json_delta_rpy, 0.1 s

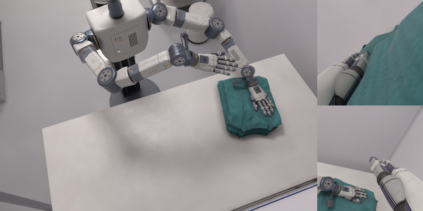R 542 262 384, -2 39 -92, 55 77 31, 30, tips 55 104 74, 27 144 97, 5 154 102, -18 145 97, -40 123 85. L 711 523 9, 44 -4 -90, -89 9 -44, 31, tips 54 -105 73, 27 -147 93, 4 -155 101, -18 -145 96, -40 -123 85. Base. Camera 1057 -245 1333, -43 18 -89, 46 89 -4

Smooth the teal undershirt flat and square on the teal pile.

{"right": {"grip": 0.30}, "left": {"position": {"x": 0.2, "y": 0.3, "z": -2.2}, "grip": 0.29, "index": {"index_x": 0.1, "index_y": 1.1, "index_z": 1.0}, "ring": {"ring_x": 0.2, "ring_y": 0.7, "ring_z": 1.6}}}
